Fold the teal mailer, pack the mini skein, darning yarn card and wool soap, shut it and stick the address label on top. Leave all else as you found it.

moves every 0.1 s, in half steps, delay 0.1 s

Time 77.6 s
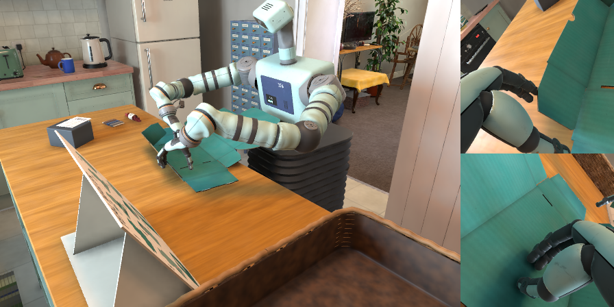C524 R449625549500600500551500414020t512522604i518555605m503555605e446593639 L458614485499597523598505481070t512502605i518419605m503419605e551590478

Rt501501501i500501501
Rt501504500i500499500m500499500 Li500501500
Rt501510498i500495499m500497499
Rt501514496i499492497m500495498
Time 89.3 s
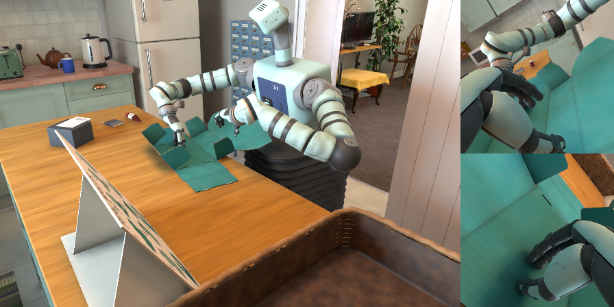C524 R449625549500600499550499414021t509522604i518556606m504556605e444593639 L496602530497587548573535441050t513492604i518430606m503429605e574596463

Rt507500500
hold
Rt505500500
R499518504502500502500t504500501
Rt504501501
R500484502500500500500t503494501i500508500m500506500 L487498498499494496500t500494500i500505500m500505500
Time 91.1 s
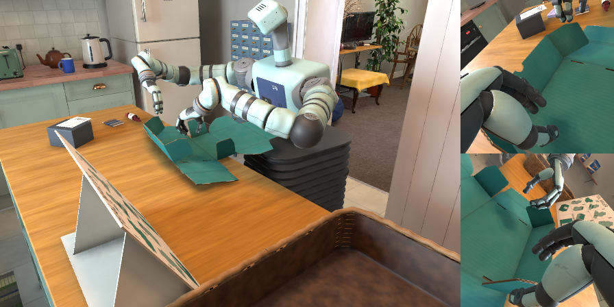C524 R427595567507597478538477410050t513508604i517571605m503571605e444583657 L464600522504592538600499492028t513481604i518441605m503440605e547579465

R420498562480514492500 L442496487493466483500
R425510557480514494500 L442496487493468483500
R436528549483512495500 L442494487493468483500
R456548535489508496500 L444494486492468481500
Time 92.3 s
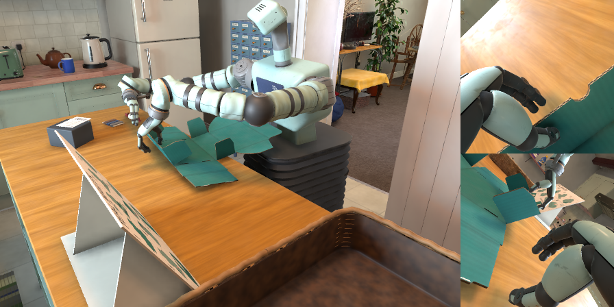C524 R402614585511590457523456413050t513508604i517571605m503571605e449597663 L435611514515593533585471543030t512482604i518440605m503439605e519571484

L511512504
hold
hold
hold
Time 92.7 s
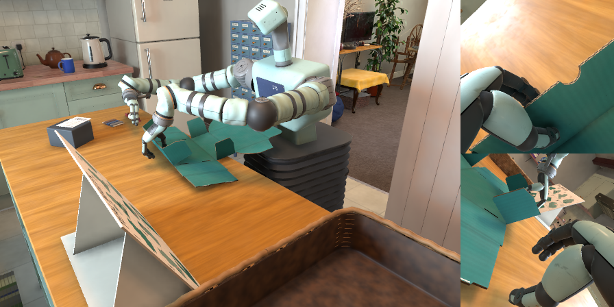C524 R402614585511590457523456413050t513508604i517571605m503571605e449597663 L437615515515593533585471543030t512482604i518440605m503439605e520573483

L504498499
R506496501 L506496499
L506496499
hold
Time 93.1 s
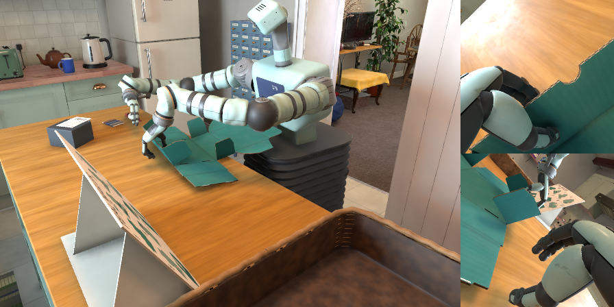C524 R402614585511590457523456413050t513508604i517571605m503571605e449597664 L437615515515593533585471543030t512482604i518440605m503439605e520573482

hold
L504498497t500498500i500503500m500502500
Lt500495500i500505500m500505500
L504498497i500505500
L504498497t500496500i500505500m500505500
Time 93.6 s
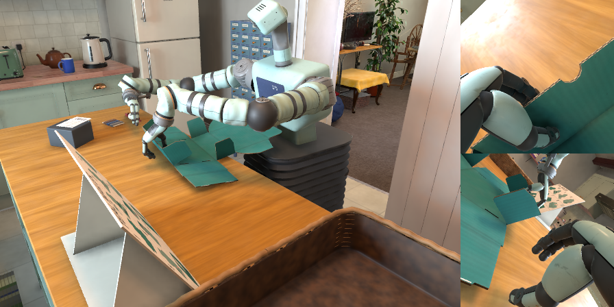C524 R402614585511590457523456413050t513508604i517571605m503571605e449597664 L437615515515593533585471543027t513481604i518442605m503441605e521573482

L504498497t500496500i500505500m500505500
L504498497500498500500i500505500m500505500
L504498497t500497500i500506500m500505500
Lt500497500i500506500m500505500
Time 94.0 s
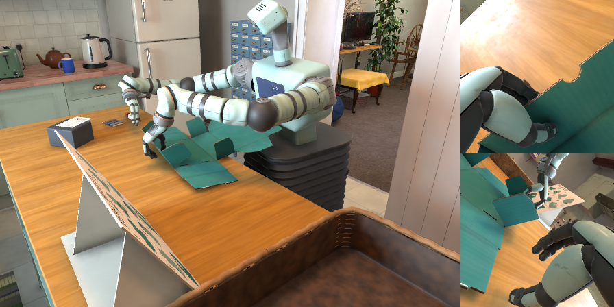C524 R402614585511590457523456413050t513508604i517571605m503571605e449597664 L437616514515593533585471544016t513476604i518448606m503447605e521574482

L504498499t500496500i500506500m500505500
Lt500496500i500506500m500505500
Lt500496500i500506500m500505500
Lt500496500m500505500
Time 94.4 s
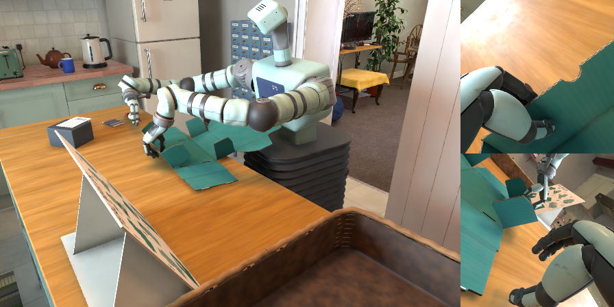C524 R402614585511590457523456413050t513508604i517571605m503571605e449597664 L437616514515593533585471544006t513472604i518454606m503453605e521574482

Lt500496500m500504500
Lt501492498i499507498m500502499
Lt503477490i498516493m501506496
Lt505465479i497524486m501510493
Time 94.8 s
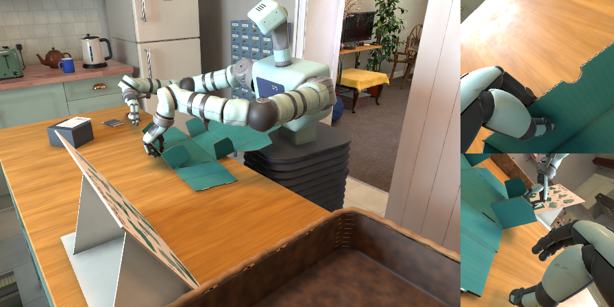C524 R402614585511590457523456413050t513508604i517571605m503571605e449597664 L437616514515593533585471544001t513471605i518458606m503457605e521574482

Lt505464477i497526484m501511493
Lt505464477i496527483m501512493
Lt505465478
hold
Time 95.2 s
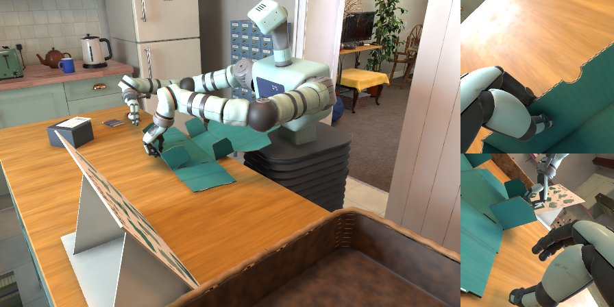C524 R402614585511590457523456413050t513508604i517571605m503571605e449597664 L437616514515593533585471544000t513468604i518459605m503459604e521574482

L502496498
L492496491
L479494486
R502496500 L473494485
L475494486
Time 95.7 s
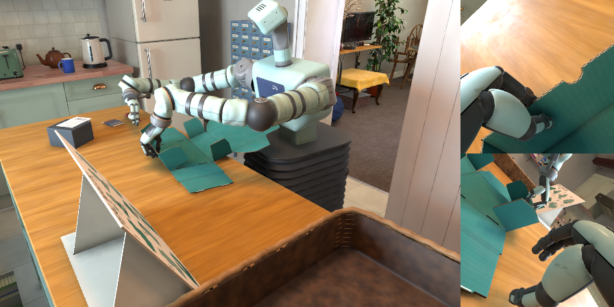C524 R402614585511590458523456413050t513508604i517571605m503571605e449597664 L435616512515593533585471544000t513468604i518459605m503459604e519574483

L486496492
L499496496
hold
hold
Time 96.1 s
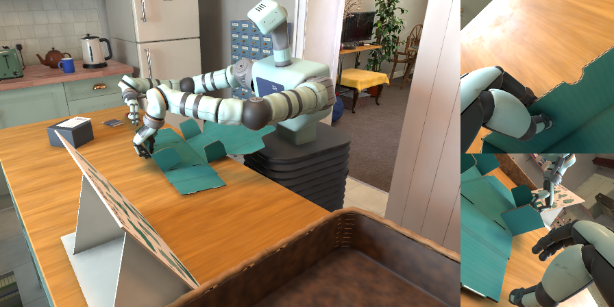C524 R402614585511590457523456413050t513508604i517571605m503571605e449597664 L431615510515593533585471544000t513468604i518459605m503459604e517574486

L504486499498500502500
R504498499 L506474501497500507500
R506506499500502500500 L507466503496500509500
R508518500500504500500 L508462500496500509500
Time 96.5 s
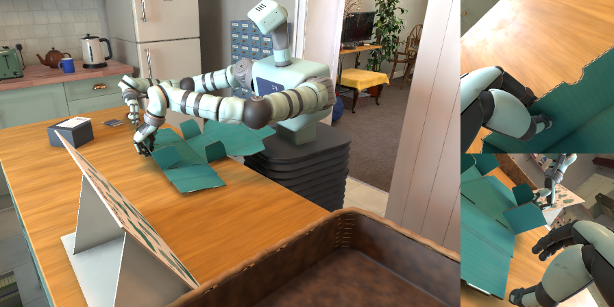C524 R402614585511590457523456413050t513508604i517571605m503571605e449597664 L431613510513594532586473544000t513468604i518459605m503459604e518573485

R511528502500506500500 L506474501
R512530500 L504488501
R511520494500502500500
R510504488
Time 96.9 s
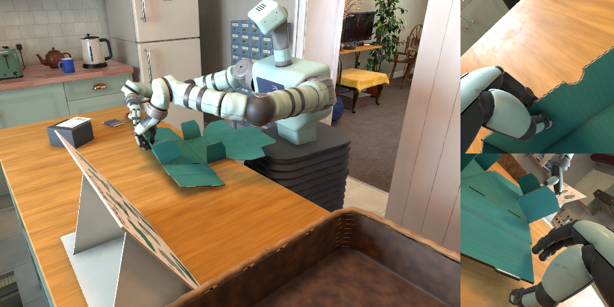C524 R404620585510590457520456413050t513508604i517571605m503571605e451601666 L432608511509595530587477545000t513468604i518459605m503459604e519570484

R510498486
R510496486e497496493 L504498499
R510496488 L502512498
R508496490 L502528498502500498500
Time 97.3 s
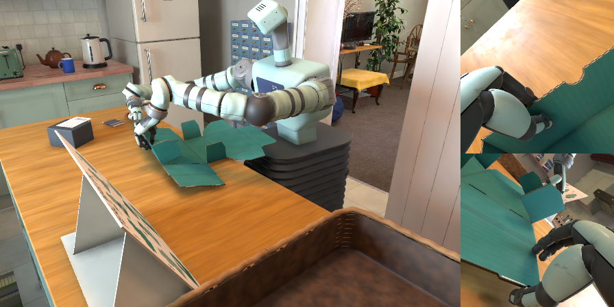C524 R405621583510590457520456412050t513508604i517571605m503571605e451601665 L432608511509595530586477545000t513468604i518459605m503459604e519570484

R507496493 L502534500501500496500
R505494495 L502530500502500498500
R504494497t500502500 L502522500502500498500
R506494497 L502514500
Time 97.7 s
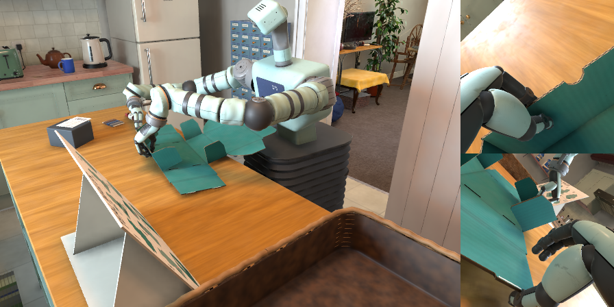C524 R406621581510590457520456412051t513507604i517571605m503571605e451601665 L431615510512594531586475544000t513468604i518459605m503459604e518574484

Rt500503500 L504508501
hold
hold
hold
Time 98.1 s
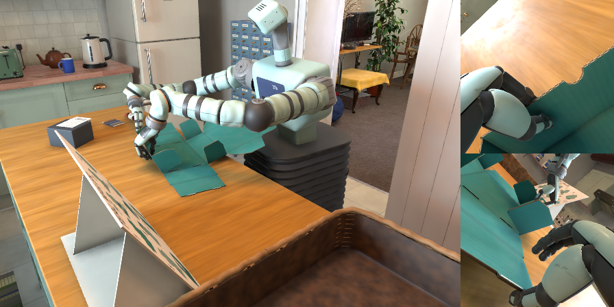C524 R406621581510590457520456413051t512507604i517571605m503571605e451601665 L431616510512594531586474544000t513468604i518459605m503459604e518575485

R514478499502502502500
R524460499502504502500
R525446491504504501500t501503501
R522436477506502501500
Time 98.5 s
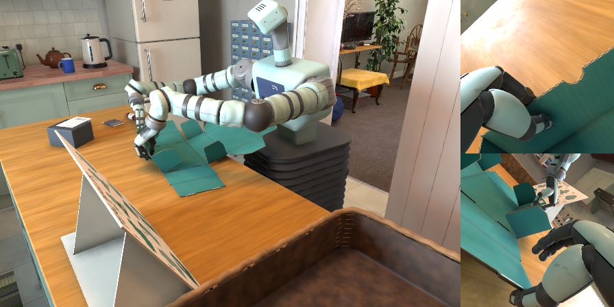C524 R409617581509590458519457412050t512508604i517571605m503571605e451599668 L431617510512594531586474544000t513468604i518459605m503459604e518575485

R521428461508500500500
R525426448509500502500
R529432439509500502500
R532438435509500502500
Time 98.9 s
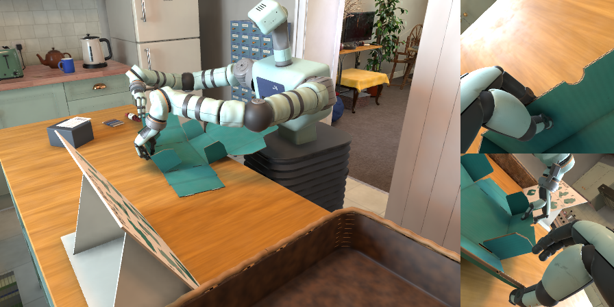C524 R413602574507593463518463409050t513508605i517571605m503571605e447590664 L431617511512594531586474544000t513468604i518459605m503458604e518575485

R535446428509500502500t501502500
R536456424506500501500
R538468422
R542478419t501501499
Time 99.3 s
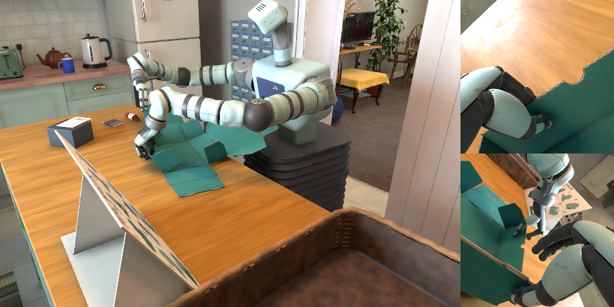C524 R420591559507595470519469407049t513509605i517571605m503571605e443583653 L431617511512594532586474544000t513468604i518459605m503458604e518575485

R544492418
R536502430
R506500491
R476496555e502498542
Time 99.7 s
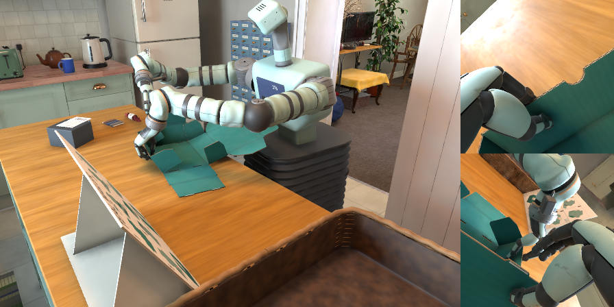C524 R428590542507595470519469407050t513508604i517571605m503571605e442581640 L431617511512594532586474544000t513468604i518459605m503458604e518575485

R464500586
R460508589498500500500
R461506585
R464498580498500498500t500500501
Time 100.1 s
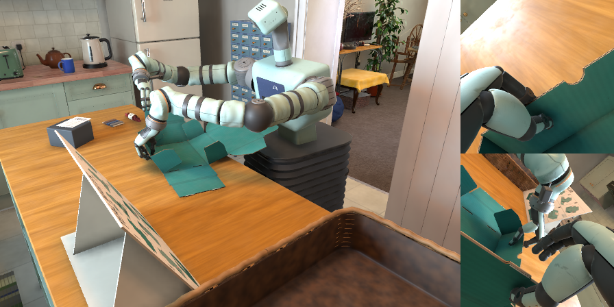C524 R421590557506595469519468407049t513509604i517571605m503571605e443582652 L431617511512594531586474544000t513468604i518459605m503458604e518575485

R472484564496500499500t499499500
R480476546
R492482524
R499492506
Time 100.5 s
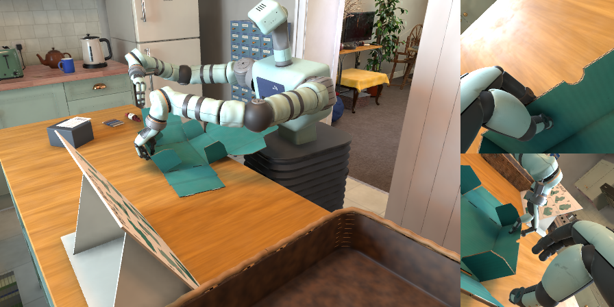C524 R414588571507594466519465408050t513508604i517571605m503571605e445582661 L431617511512594531586474544000t513468604i518459605m503458604e518575485

hold
hold
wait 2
R505500483505514495500t500506500i500495500m500495500 L504502499500502500500t502480491i498514493m501506496
R506504468510526490500m500490500 L502500502500504500500t500501500i500501500m500501500
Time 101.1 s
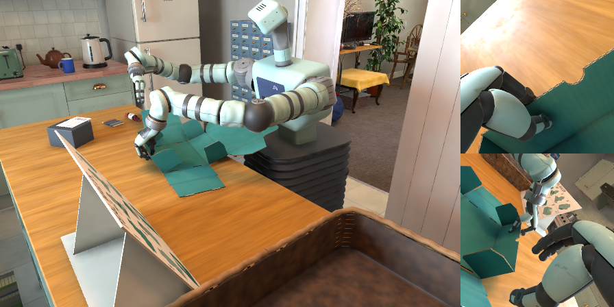C524 R414588572507594466518466408050t513508604i517571605m503571605e445581661 L431617511512594531586474544000t513468604i518459605m503459604e518575485

R507506462512530488500i500495500m500495500 L502500502502504500500i500499500m500499500
R507506464512532488500t500505500i500495500m500495500 L505498503502504500500t500501500i500499500m500498500
R507506464512532488500i500495500m500497500 L505496503500506498500t500501500i500498500m500497500
R507506464512532488500t500504500 L505494503500506498500t500502500i500498500m500497500
